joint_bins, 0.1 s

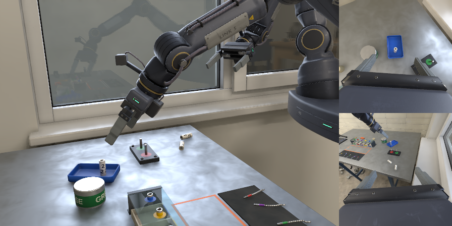R joints 39 2 -2 142 88 45 25, 377 -248 213, 76 46 -46, 52 -85 1, 110. L joints -22 66 -36 58 43 33 132, 745 89 127, 53 -25 -81, -44 -90 0, 110. Torso joints 530. Camera 762 830 372, -17 -95 -27, -98 19 -4

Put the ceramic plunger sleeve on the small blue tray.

done
